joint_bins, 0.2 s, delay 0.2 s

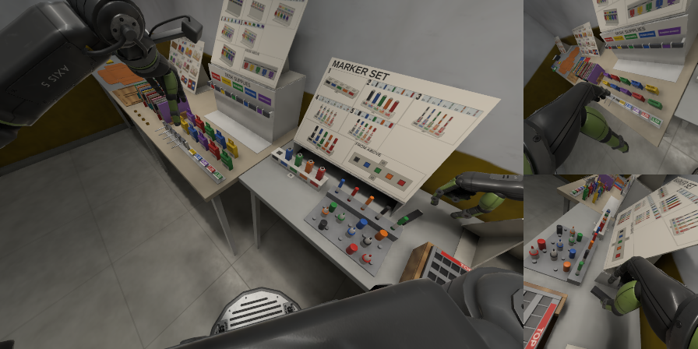R joints 82 125 -88 102 130 -65 -54, 221 -536 128, -3 16 -99, 91 41 4, 18, tips 15 24 124, 15 70 125, 7 43 74, -10 41 66, -22 39 60. L joints 100 28 -71 90 -114 96 -123, 553 99 301, 0 0 -100, -100 0 0, 96, tips 15 12 123, 21 -106 124, 4 -106 125, -13 -107 122, -28 -104 102. Torso joints 380. Base. Camera 96 -18 526, 64 -14 -75, -21 -98 0

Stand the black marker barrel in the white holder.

127 110 114 108 136 133 132 48 128 128 128 128 128 128 128 128 128 128 128 128 128 128 128 128 129 128 129 128 128 128 255 128 128 128 128 128 128 128 128 128 128 128 128 128 128 128 128 128 128 128
